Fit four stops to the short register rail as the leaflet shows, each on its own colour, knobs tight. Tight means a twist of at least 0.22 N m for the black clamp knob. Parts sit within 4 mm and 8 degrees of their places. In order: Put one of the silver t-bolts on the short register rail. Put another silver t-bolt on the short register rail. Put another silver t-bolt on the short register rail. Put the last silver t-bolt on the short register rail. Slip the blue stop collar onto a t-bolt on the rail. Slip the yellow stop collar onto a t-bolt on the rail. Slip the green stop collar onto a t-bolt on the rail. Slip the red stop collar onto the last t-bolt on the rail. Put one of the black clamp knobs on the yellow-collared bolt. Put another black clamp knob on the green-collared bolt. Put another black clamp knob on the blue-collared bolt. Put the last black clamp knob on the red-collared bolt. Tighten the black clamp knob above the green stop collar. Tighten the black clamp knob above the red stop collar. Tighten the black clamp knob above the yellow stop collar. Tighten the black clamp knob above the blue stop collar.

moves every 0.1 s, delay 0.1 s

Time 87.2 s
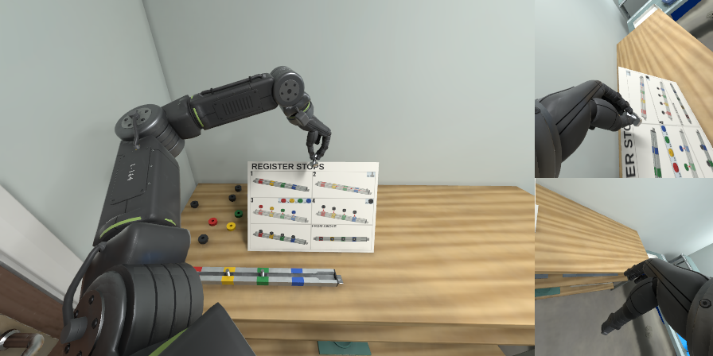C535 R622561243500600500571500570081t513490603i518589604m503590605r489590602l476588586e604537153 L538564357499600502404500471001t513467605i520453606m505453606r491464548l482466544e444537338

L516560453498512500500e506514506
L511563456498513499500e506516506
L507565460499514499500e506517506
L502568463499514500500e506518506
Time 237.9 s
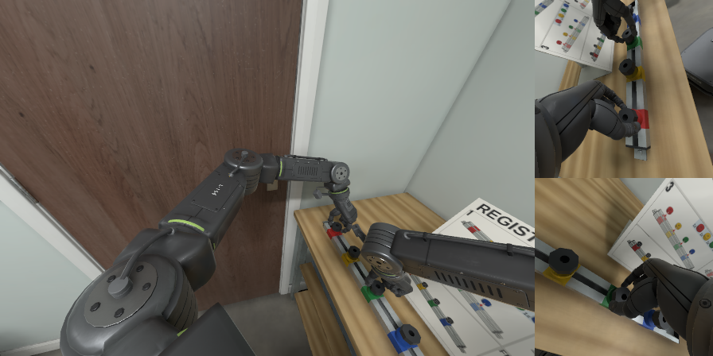C535 R573625306481598499598519508019t516518604i512561605m506538552r492534547l482535543e593540248 L563625353487598513432482571019t519482604i512439605m505462553r491464547l481465543e486562343

Rt498491500i500510500m500499504r500500503l500499503 Lt496509500i500492500m500501505r500501504l501502502
Rt497493500m500500505r500501505l501497503 Lt495507500i500494500m500502506r500501503l501501504
Rt497497500i500504500m500500506r500499505l500499503 Lt495503500i500497500m500501506r500501506l500501503
R500499498500496500500m500500505 L500499499500496500500m500500505
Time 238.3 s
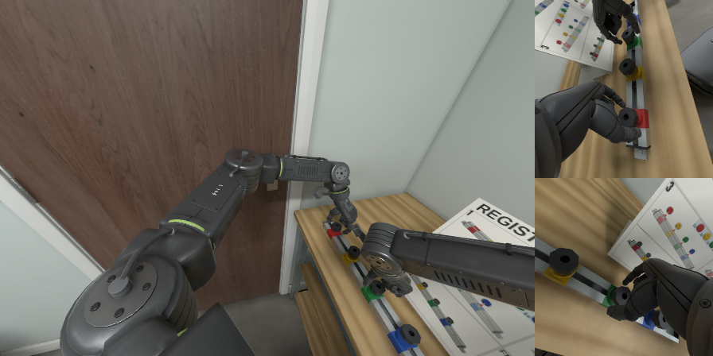C535 R573625306481598498598519508031t514510604i512569605m506537557r492535551l482533546e592540248 L563625353487598513432482571030t514490604i512432605m505464559r491466551l482467546e486562343

R500500497500475500500i501499500m499499504r500500502l500500501 L500499500500477500500l500500501
R500500495500451500500m499499503r500500502l500500501 L500499501500456501500r500500502l500500501e483488504
R499500495500433501500l500500501e534513467 L500499501500441500500l501500501
R499499496500426501500m500500501r500500502l500500501e536516463 L501498500500435500500l501500501
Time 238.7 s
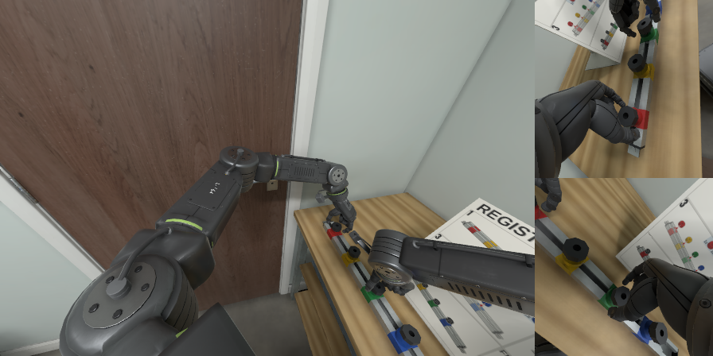C535 R573626305483598492590519540030t513510604i513568605m505536562r492534554l482533547e595539245 L563626354483598509414481546030t513490604i512432605m505464562r491466555l482467547e483561343

R499499498500424500500l500500501 L501499500500432499500l501500501
R499499499501424500500l500500501 L501498500499432499500l500500501
R498499499501425500500l501499502 L499499500499433499500m500500501l500500502e509475496
R498499499501426501500 L499499500500434499500
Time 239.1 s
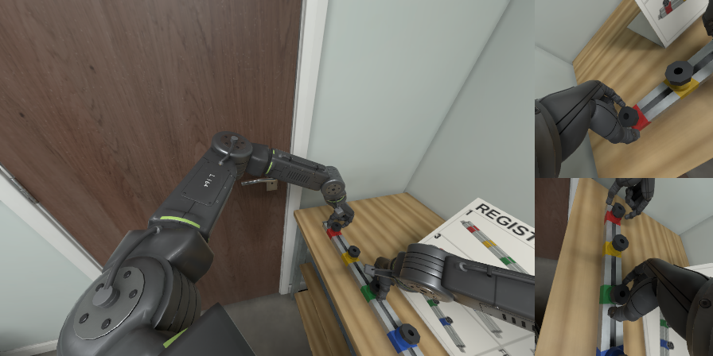C535 R573625304498598480515520597030t513510604i513568605m505536562r492534555l482533549e606543233 L563625354482598492409480464030t513490604i512432605m505464562r491466555l482467549e480550344

R499499499501428501500 L499499500500435499500
R499499500501429501500 L499498501501436499500
R498499500501428502500 L499498501501435500500e530495492
R498499498500426502500 L499499500500433501500
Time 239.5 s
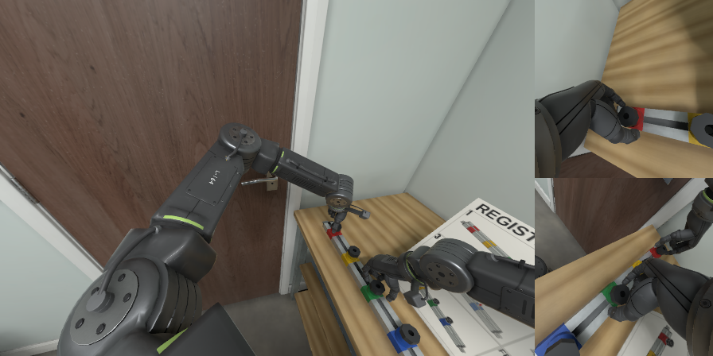C535 R573625305512598483447521582030t513510604i513568605m505536562r492534555l482532550e609548230 L563625354491598483450481416030t513490604i512432605m505464563r491466555l482467550e484547343

R498499497500424502500e490532520 L498499499500432501500
R498499497501424502500t500501500i500499500e483521527 L497499498500432501500t499499500i500501500e540497485
R498499498501441501500t500507500i500493500 L497499497500448501500t499493500i500507500e535493485
R498499498501466501500t500512500i500488500 Lt500488500i500512500
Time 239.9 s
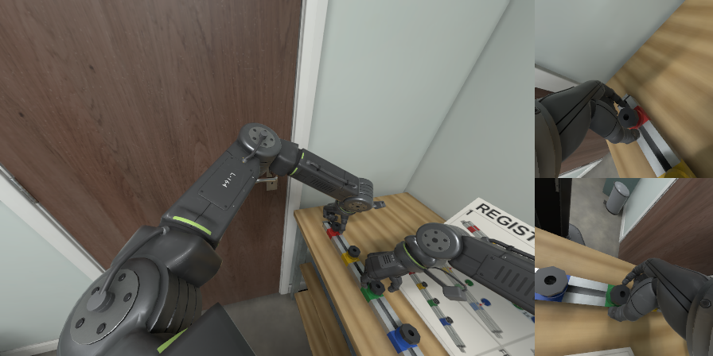C535 R573625304519598499402519505027t513512604i513567605m505536562r492534555l482532550e605560237 L563625354507598481530480407027t512488604i512434605m505464563r491466555l482467550e497545338

R499499498t500512500i500489500 L500499498t500488500i500512500
R499499499500498500500t500504500i500496500 Lt501495499i501505499m500500499
Rt501514496i502486496m500500498r500500498l500501499 L500499499500501500500t502484496i503516495m500500498r500500498l500500498
R500500499500503499500t502526490i504474490m500500497l500500498 L499499499500503500500t503472490i505528489m500500497l501500498
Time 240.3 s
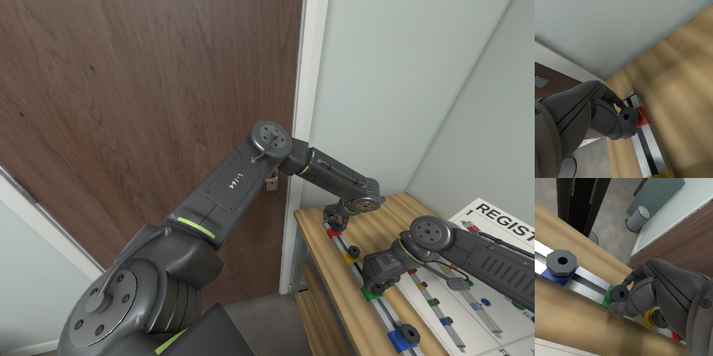C535 R573625304518598501402518494018t513518605i513561605m505536562r492534555l482533550e604560238 L563625354508598482539480410018t513482605i513439605m505464562r491466555l482467550e500544337

R500500500500519499500t503531487i504470487r500500497 L500499499500518500500t503469488i505531487m500500497r500500497
R500499502500543499500t504532487i504469487m500500497l501500498e510491486 L501499498500538500500t503468487i505532486m500500497l501499498
R500499504500562500500i503468486r500500498l501501498 L502499497500556499500m500500497r500500498e471503512
R500499505501571500500m500500497r500500498e509471484 L502499497500565499500r500500498l500500498e461515516
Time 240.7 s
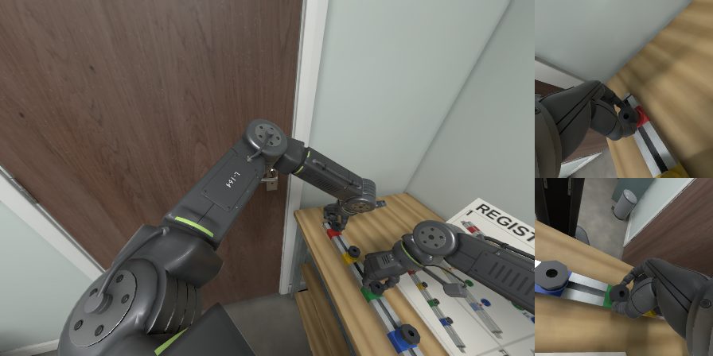C535 R573626305519598495405520523015t512520604i514559605m505536558r492534552l483533547e606560236 L563626354503598480514480403015t513480604i513441605m505464558r491466552l482466547e498544338

R500500505501573500500i504470487r500500498l500500498e502461491 L501499497500566499500m500500497r500500498l500500498
R500499503501572500500t504531487i505472488m500500497r500500498l500500498e493452500 L501499498501565499500
R501499502501570501500t503530489i504474490r500500498e488456505 L500500499501563499500m500500498r500500498l500500498
R501499501501568501500t502530489i503477491m500500498r500500498l500500498e487470509 L501500498500562499500
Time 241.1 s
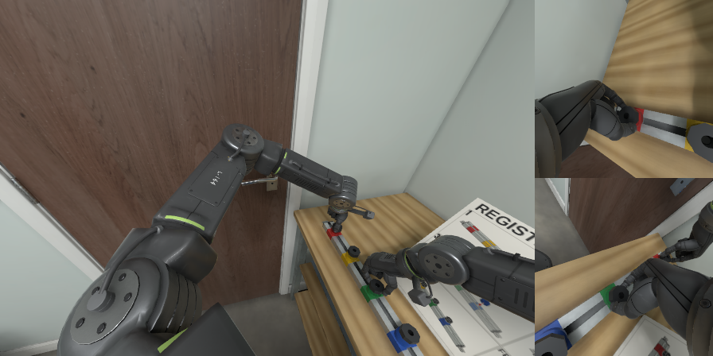C535 R573626306508598482462520590016t514518604i512557604m505536555r492534550l482533545e606544233 L563625354487598485436481426015t513480604i514441605m505464555r492466550l482466545e483548343

R501499500501569500500t502528490i504478492m500501498r500501498l500501499 L500499498500563499500t503470488i504532487m500499498r500499498l500499498
R501500500501572499500t502527491l500501499e490498514 L500499498500565499500
R502499500501575499500i504478492e494516515 L500500498500566499500
R501499499501576499500t505526491r499501499l500501499 L499500498500567499500t502471489i505530488r500499499
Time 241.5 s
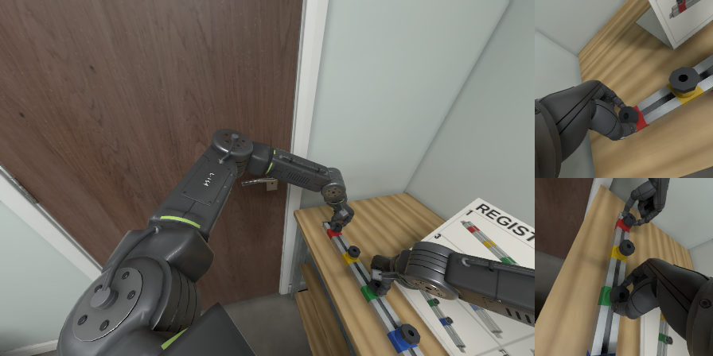C535 R573625306492598482540520589016t510519604i514557605m505537553r492535548l482534543e603541237 L563625354481598498402481489016t514480604i512441605m505463553r492466548l482465543e479553344

R501499498501576499500 L499500498499568499500t501473490i505528489
R500500498500576499500e471497533 L498500497499569500500t501474491i505527490r500499499
R500499498499567499500t504516496i501486496e467488532 L498500497499561500500t500484495i503517495e529516493
R499499498499545499500t501503500i501497500 L498500497499541499500t500497500i500503500r500501500
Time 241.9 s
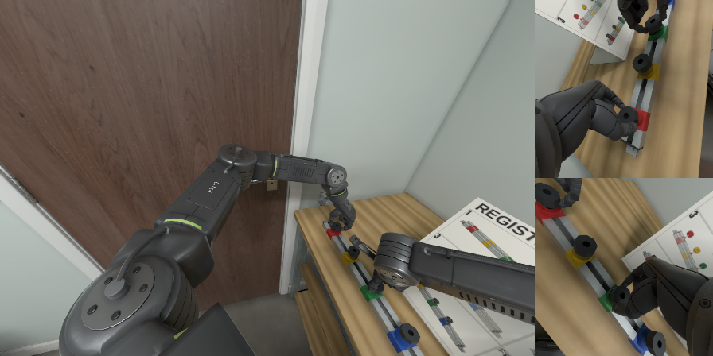C535 R573626306481598495594520528017t510519604i513558605m505537553r491535547l482535543e596542245 L563625354485598512423481560016t514480604i512441605m505463553r492465547l482465543e484561344

R499499499499523499500t501499500i501500500 L499500498499521499500t500501500i500499500
Rt501498500i501501500 L500499498500508500500t500501500i500499500
R499500498499503500500t500498500i500501500 Lt500501500i500499500
Rt500497500i500502500 Lt500502500i500498500
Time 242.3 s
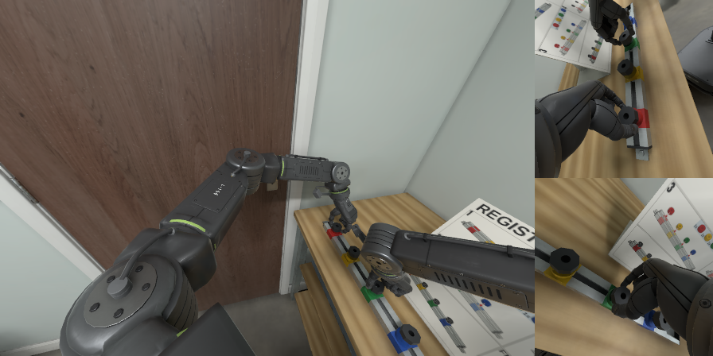C535 R573626306481598498598519509020t510517604i513560605m505537553r491535547l482535543e593541248 L563626353488598514435482574020t514483604i512438605m505463553r492466547l482465543e487562343

Rt501492500i500507500m500499503r501499502l500499502 Lt499508500i500493500m500501503r500500502l500500501
Rt502493500i500509500m500500505r500499503l501498503 Lt499508500i501491500m500500505r500500503l500501503
Rt502496500i500507500m500500505l500498504 Lt499505500i501495500m500500505r500499505l501502504
Ri500502500m500500505r500499505 Li501500500m500500505r500500505l501501504
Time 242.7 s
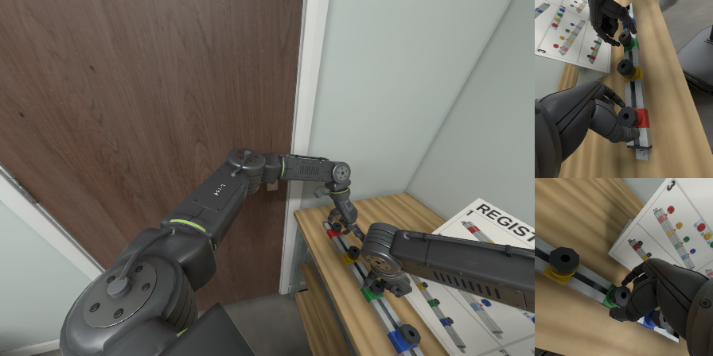C535 R573626306481598498598519508031t511510604i513569605m505537557r492534550l482533545e593541248 L563626353488598514435482574031t513490605i512430605m505463557r492466551l482466546e487561343

R500499498500489500500m500500504e502496497 L500499499500490500500m500500504l500500503
R500499497500465500500m500500504r500500504l500500501 L500499500500468500500m500500503r500501503l500500502
R500499496500443500500m500500502r500500502l501500501e525502475 L500499500500448500500m500500502e479485504
R499499497500430500500t501501500l501500501e535516466 L500499500500436500500l500500501
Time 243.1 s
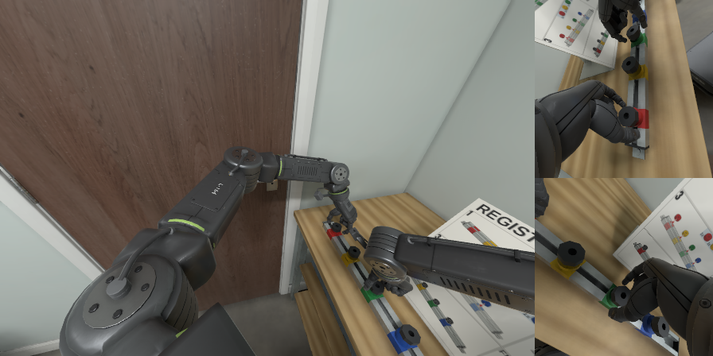C535 R573626305482598494594519529030t512510604i513568605m505537562r492534554l482533547e594540247 L563626354485598511422481559030t513490605i513432605m505463561r492466555l482467549e486561343

R499499498501425501500r500500501l500500501 L500498499500432500500l500500501
R499499499501424501500l500500501 L500499500499431499500
R499499499501424501500l500500501 L500499499499431499500e501476497
R498499499501425500500l500500501 L500499500499432499500
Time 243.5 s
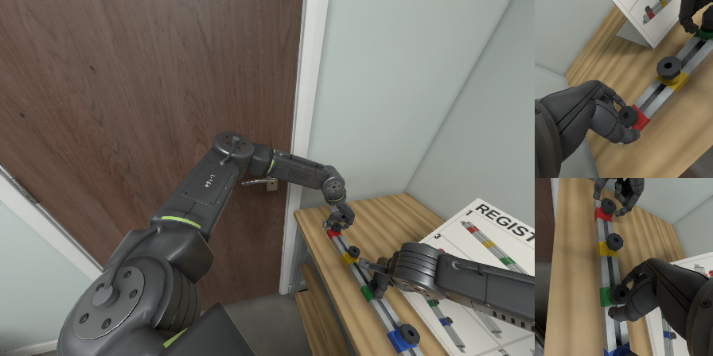C535 R573626305494598480528520594030t513511604i513568605m505537562r492534555l482533549e606544234 L563626354481598495405480477030t513490605i513432605m505463562r492466555l482467550e480550344

R499499499501426500500l500500501 L500498500500432499500
R499498499501427501500l500500501 L500498501501433499500
R499499499501427501500 L499498501501433500500
R498499499501425502500e501539505 L499499501501432500500
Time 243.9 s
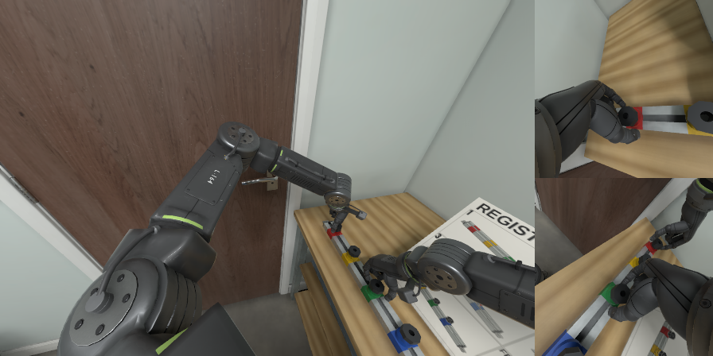C535 R573625305511598483448521583030t513511604i513568605m505537562r492534556l482533550e609551230 L563625354490598483448480417030t513490605i513432605m505463562r492466555l482467550e485546342

R498499498501424502500 L498499500500430500500e537497489
R498499497500423502500e485525526 L498499499500430501500
R498499497500430502500t500504500i499496500 L497499498500437501500t500496500i500504500e539497485
R498499498501453501500t500510500i499490500 L498499497500458501500t500490500i500509500
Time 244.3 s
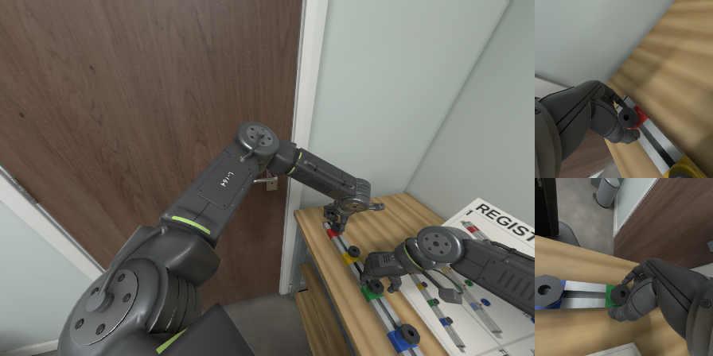C535 R573625305519598495405520523029t513511604i513568605m505537562r492534556l482533550e607559234 L563625354504598480514480403030t513490605i513432605m505463562r492466555l482467550e493545340

Rt500512500i500488500 Lt500488500i500512500
R499499499500494500500t500501500i500498500 L499499498500494501500t500494500i500503500
Rt501510498i502490498m500500499r500500499l501500499 L499499498500500501500t500491498i501510498m500500499r500500499
R500499499500502499500t502522493i503478493m500500497r500500497l501500498 L499500499500502500500t501479493i503523492m500500497r500500498l500500498
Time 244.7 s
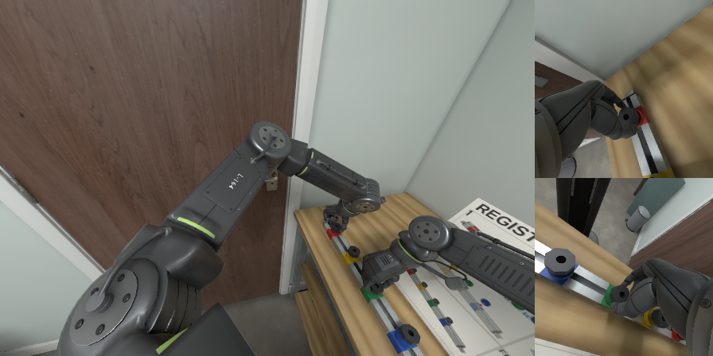C535 R573625305518598501402518494018t513518604i513560605m505537562r492534555l482533550e604561239 L563625354508598482539480410017t513481605i513440606m505463562r492466555l482467550e500545337

R500500499500509499500t503532488i505469487 L500500499500508500500t503469487i505533485r500500497l501500498e500499500
R500500501500531499500m500500497l500500498 L501499499500525500500m500500497
R500500503500552499500t503532487i505468486m500500497r500500498l500500498 L501499499500544500500t503468487i506532485m500500497r500500498l501499498
R500500504501567500500r500500498e512477481 L501499498500556499500i505532486r500500498l500500498e471504512
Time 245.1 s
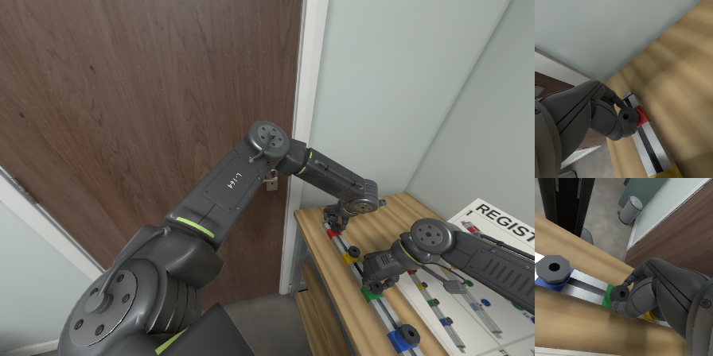C535 R573626305519598495404520522015t513520604i512559605m505537558r492534552l482533547e606560236 L563626354503598481517480403015t514480604i513442605m505463558r492466552l483467547e497544338

R501499504501572500500m500500497r500500498l501501498e507465485 L501499498500560499500m500500497r500500498l500500498e463514515
R501499502501572500500e499455494 L501499498500559499500t502470488i506530487r500500498l500500498
R501499501501570500500t505531487i503471487m500500498r500500498l500501498 L501499499500558499500t501472489i505529488m500500498r500500498
R501500500501568500500t505531488i502472488m500500498r500500498e490465505 L501499499500557499500t500474490i505528489m500500498r500500498l500499498
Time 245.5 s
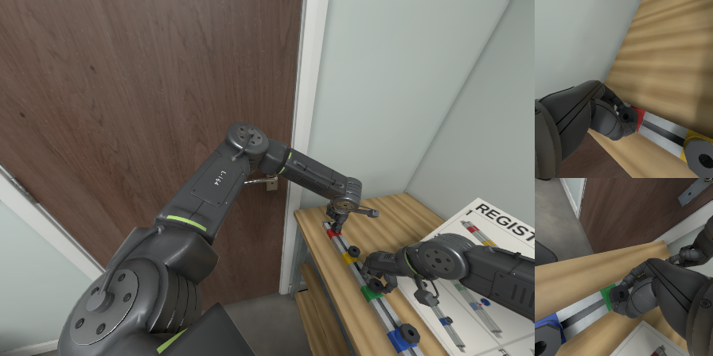C535 R573625306510598483452520585015t512519604i515558605m505537555r492534550l483534545e607546232 L563625354490598483451480415015t514480604i512441605m505463555r492467550l482466545e486547342

R501500500501568501500t505530489i502474490r500500498l500500498 L500499498500557499500t500475491i505527490r500499498
R502500500501570501500t504528489i504475490m500501498r500501498l500501499 L500500498500558499500m500499498
R501500499501573500500t505528490i501475490 L500500498500560499500i505526490l500499499
R500499499501574499500t509531487i498472487e491517519 L499499498500561499500r499499499
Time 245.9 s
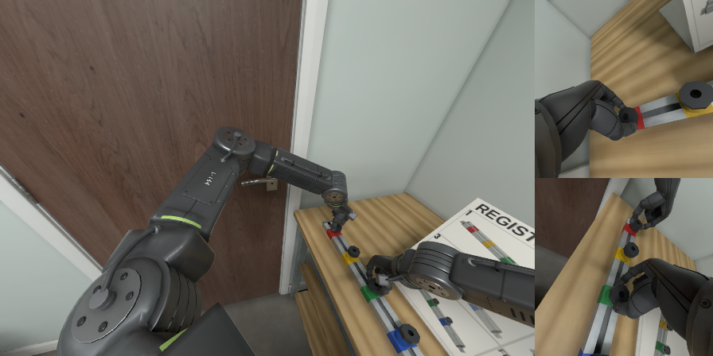C535 R573626306494598481528520594015t508520604i520557605m505538553r492534548l482535543e604540236 L563626354482598493409480464015t514480604i512441605m505462553r492466548l482465543e479551344

R500499499501575499500t512532486i498470486r499501499 L499500498500562499500t499476492
R501500498500576499500t512533486e481511527 L499500498500562499500
R501500497500574499500t508529490i503475491e469493533 L499500498499561499500t499479494i504523493r500499500
R499499498499556499500t501513497i502489497r501500500e471489528 L499499498499547499500t500491498i502509498
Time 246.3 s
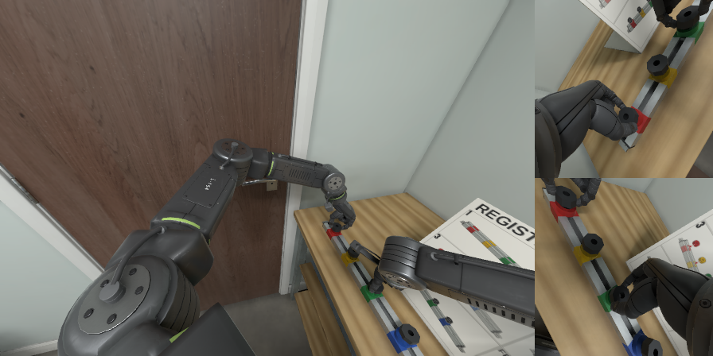C535 R573626306482598493590519540016t514519604i512557605m505538552r491535547l482535543e598543244 L563626354482598507408481533016t514480604i512441605m505462553r491465547l482465543e480558344

R499499499499533499500t495500500i501500500 L499499498499528499500t501500500i500499500r500501500
R499499499499515500500t496499500i501501500 Lt500501500i499499500r500501500
Rt498498500i501501500 Lt499501500i499499500
Rt500498499i501501500 Lt499502500i500499500
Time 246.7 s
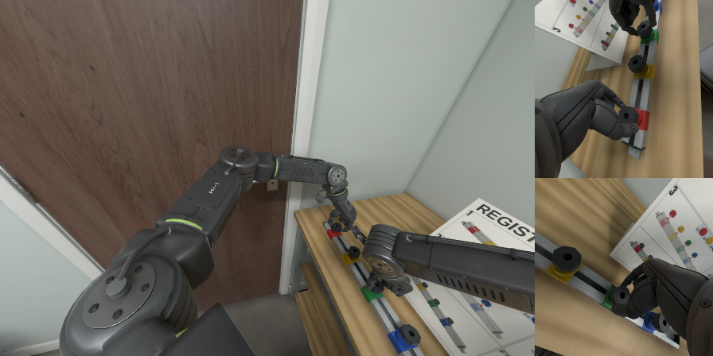C535 R573626306481598498597519512019t510517605i513560605m505538552r492535547l482535543e594541247 L563626353485598510418482555019t515482604i512439605m505462553r492466547l482465543e483561344

R499500498500500500500t500496499i501504500m500500501r500499501 Lt499505500i500496500
Rt502492500i500510500m500499504r500498502l500500502 Lt499510500i501491500m500501504r500500503l500501501
Rt502494500m500500505r499499505l500499503 Lt499507500i501493500m500502506r500501503l500502504
Ri499504500m500500505r499500504 Lt499503500i501497500m500501506r500501506l500501503
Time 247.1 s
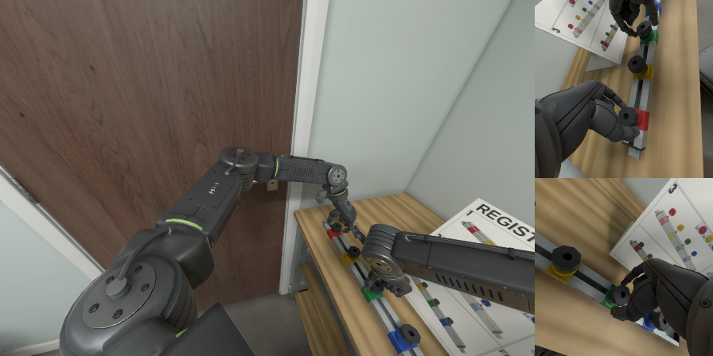C535 R573626306481598498598519512030t511511604i514569605m505537556r492533550l482535545e594542247 L563626353485598510418482555030t514490605i512432605m505463556r492466549l482466544e483561344

R500499499500499500500t501501500i499498500m500500505r500500503l501497503 L500499499500499500500t499499500i500501500m500500505l501502503
R500499499500481500500m500499504r500500502l501498503 L500499499500483501500m500499504l501501504
R500499499500458500500m500499503r500500502 L500499500500463501500r500500502
R499499498500438501500m500500502r500500502e526506473 L500499500500447500500e488479503
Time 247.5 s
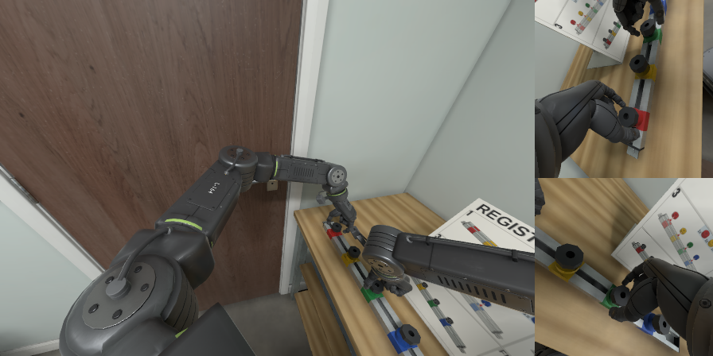C535 R573626306482598494594519530028t512511604i513567605m505536561r492533553l483532548e596541245 L563626353482598507410481540029t513489605i512432605m505463562r492467554l482468549e481560344

R498499498500430501500t501500500l500500501e533516466 L500498500500440500500m500500501r500500501
R499499498500427500500r500500501 L500498499500437499500
R499499499501427500500 L500499500500436499500
R499500499501426500500l500501501 L500499500500436499500
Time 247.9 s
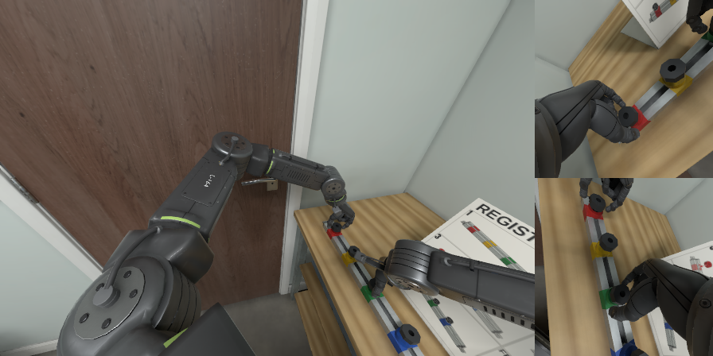C535 R573626305492598481541520589028t513511604i513567605m505537562r492533555l482532549e605545235 L563626354481598494406481472029t513489605i512432605m505463562r492467555l482468550e479550344

R498499499501427501500 L499499500500436499500
R498499499505428502500 L499499500503436497500
R499498498510429505500 L499498499508437495500e527493493
R500498498513429508500e514557481 L499498498513437495500e520495494
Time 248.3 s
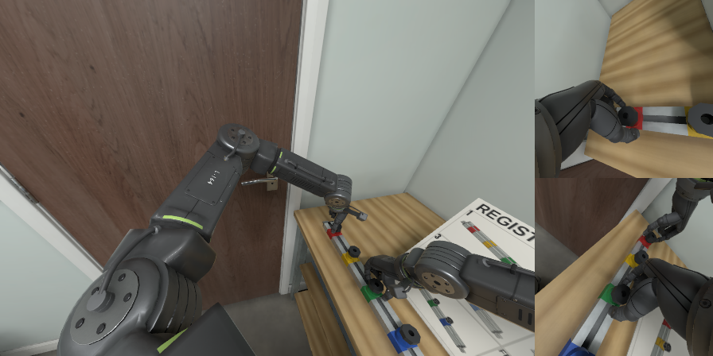C535 R573626305506598482470519593028t513511604i513567605m505537562r492533555l482533550e608547231 L563626354490598485442482421029t513489605i512432605m505463562r492467555l482468550e483547343

R502499497513429512500t500501500i500499500 L499498497516438496500t500499500i500501500e545498486
R502500497510445511500t500507500i500494500 L500499497513452497500t500493500i500507500
R500500498506467508500t500512500i500488500 L500499498508472499500t500488500i500512500e529497489
R499499499503487504500t500511500i500488500 Lt499488500i500512500
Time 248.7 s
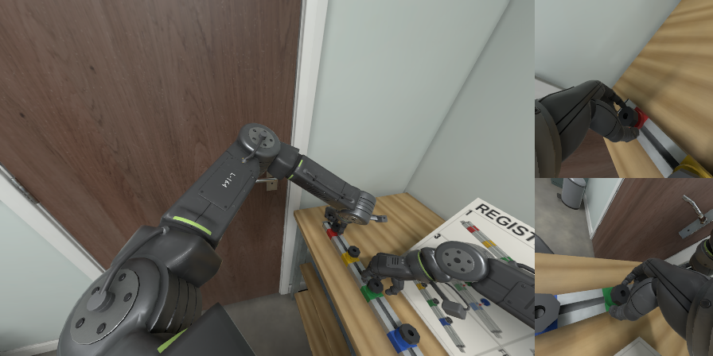C535 R573626305501600499412501547020t513517604i513561605m505537562r492533555l482533550e611567226 L563626354501600499504498400020t513483605i512438605m505463562r492467555l482468550e496546339

R498499499501498501500t500510500i500492500 L498499499501498500500t500492500i501506500
R499499499500502500500t500507499i501492498l500500499 Lt501491497i502511497m500500499
Rt502519494i503480493m500500497r500500498l500500498 L499500499500502500500t502478492i504523491m500500497r500500498l500500498
R500499500500502500500t503530487i505469485 L499500499500503501500t503469486i505532485
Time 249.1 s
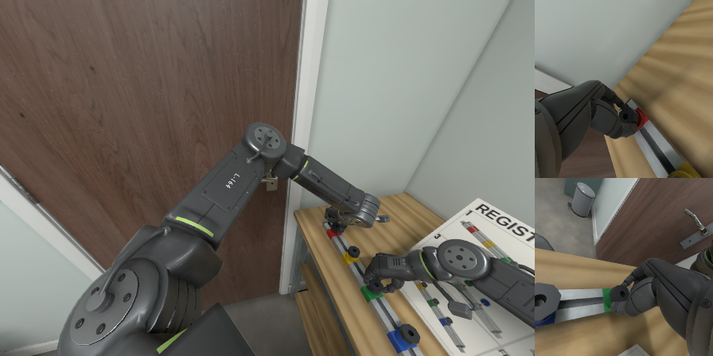C535 R573626305500600500411500545016t512520605i512559606m505537562r492533555l482533550e611568226 L563626354501600499506499400016t513481605i513441606m506463562r492467555l482468550e497545338

R499499499500503500500t503531487r500500497l501500498 Lt502469487m500500497r500500497l501500498
R499499499500517500500t503534486i505467485m500500497l501500498 L499498499500503500500t502467487i504532486m500500497l501499498
R500499499500537499500t504534486i504468485r500500498 Lr500500498
R499499499500547500500t506534486m500500497r500500498l500500498e508471486 L499499500500505500500m500500497r500500498l500500498
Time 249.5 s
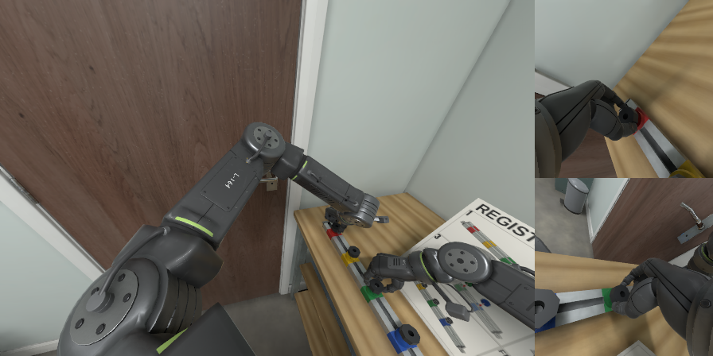C535 R573626305500600500416500555015t511520604i514557605m505537558r492533552l483533547e611567225 L563626353500600499503499400015t514480604i514442605m506463558r492467552l483467547e496545338

R499498498501542500500 L499499500500511500500
R499499499501528501500m500500498r500500498l500500498 L499499500500513500500t503467486i504532485m500500498r500500498l500500498
R500499499501515501500 L499499500500510500500m500500498r500500498
Rm500500498r500501498l500501498
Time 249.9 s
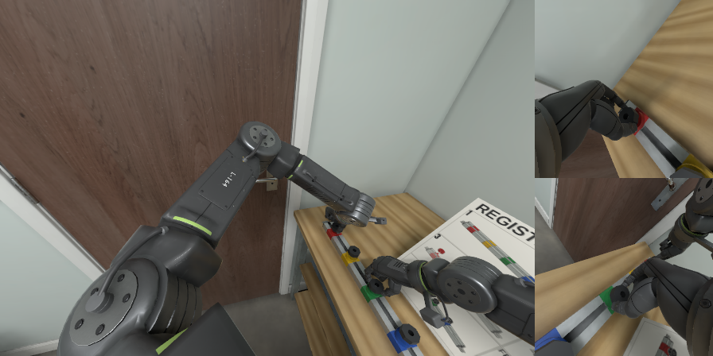C535 R573626305500600500449500586015t512520604i513558605m505537555r492533550l482533545e614557222 L563626354500600499490499400015t514480604i513442605m506463555r492467549l482467545e494545339

hold
Lm500499498r500499499l500499499
Rm500501498r499501499l500501499
hold
R500499498500501500500 L499499500500501500500
R500499497500503500500 L499499501500504500500r499499499l500499499
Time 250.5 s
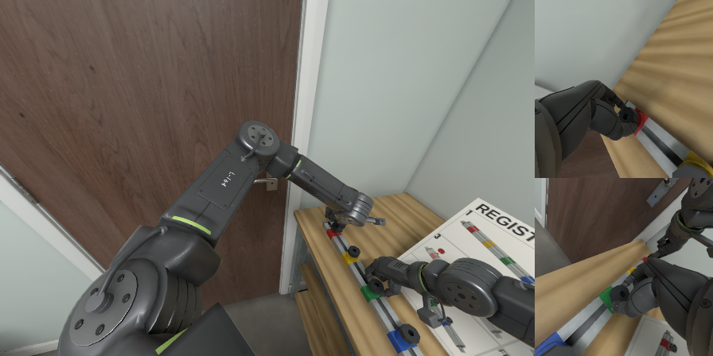C535 R573626305500600500451500587015t512520604i513558605m505538552r491535548l482535543e614557221 L563626354500600499489499401016t514480604i513443605m506462552r492466548l482466543e493545340

R500499497500517499500r500501499 L499499501500518499500
R500500497499532499500 L499499500500534499500e469512511
R499499498500545499500 L498499499501547499500e458516513
R499499499501550500500 L498499499501552499500r500499500
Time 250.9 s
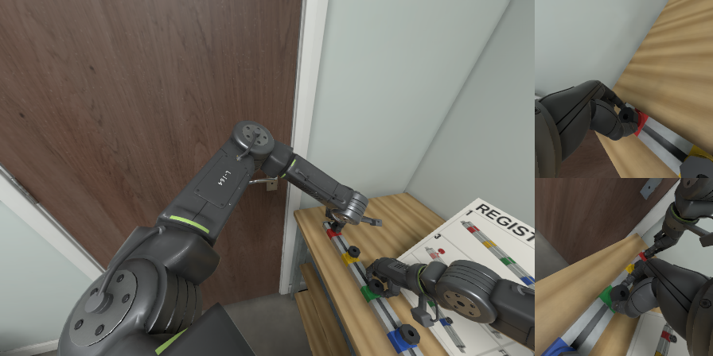C535 R573626305500600499471501596015t512521604i513558605m505538552r491535547l482535543e614555221 L563626354500600499466499406015t514480604i513442605m506462552r491465547l482465543e485547342

R499499500502552500500 L499499500501554499500e461512508
R500499500502553500500 L499499500500554499500
R500499500501552500500e485507528 L498499500500554499500e476508503
R499499500500551500500e480489538 L498500499500553499500e482509502
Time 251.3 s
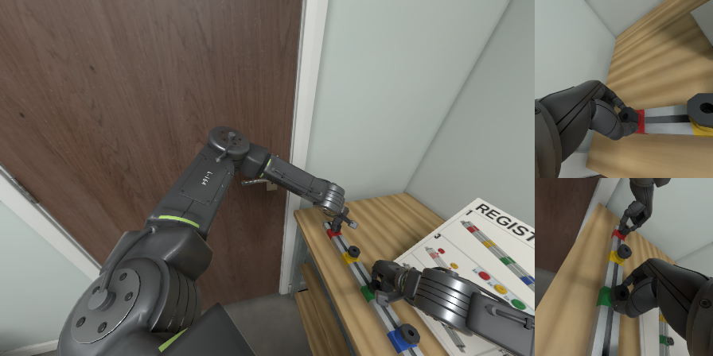C535 R573626305500600499523501597015t512521604i513558605m505538552r491536547l482535543e613560224 L563626354499600499422499437015t515480604i512442605m506462552r491464547l482465543e476550344

R500499500500550499500e474473543 L499499500501551499500t500468487e491507501
R500499499500549499500t510533486r500501500e468465545 L499499501501550499500e495524502
R501498498500539499500e472470535 L500499501500550498500
R501498498500524499500t514533486 L499499500499552498500
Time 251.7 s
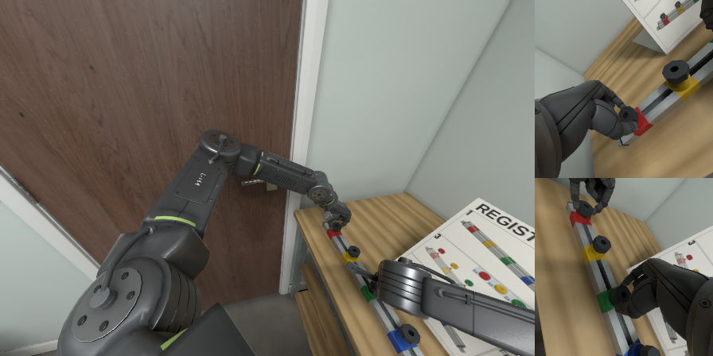C535 R573626305499600500573501569014t505521604i514558605m505538552r491536547l482535543e605554237 L563626354499600500400499492015t516479604i512441605m506462552r491464547l482465543e472552345

Rt516533486 L499499499499543498500t497470487
L500499498499527498500
Rt518533485
Lt495470487
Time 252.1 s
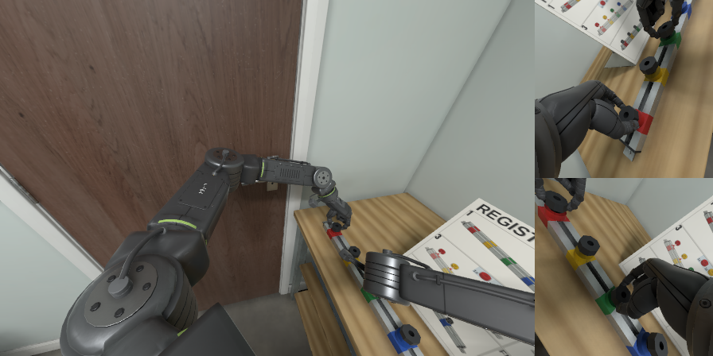C535 R573626305500600500585500553014t504521604i515557605m505538552r492536547l482535543e600550242 L563626354500600499409501542014t518478604i512441605m506462552r491464547l482465543e474563345

Rt519534485 L499499499
hold
R500499498500504500500t520534484e497497503 L499499499500504500500
R500499498500519500500e482483516 L499499500501518500500t495470487i506534484
